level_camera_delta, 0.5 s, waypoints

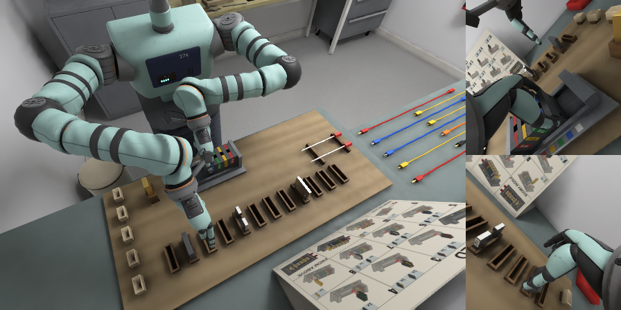R -70 529 178, 0 100 1, 46 1 -89, 53, tips 12 -5 104, 12 83 105, 5 36 62. L -85 568 388, -2 100 -2, -45 1 89, 35, tips 13 -7 105, 12 -72 106, 5 -37 53. Camera 646, 0 81 59, 100 1 0

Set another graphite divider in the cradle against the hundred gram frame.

R569504533500500500501t500499500i500500500m500500500 L501498500500500500504t500503500i500497500m500500500
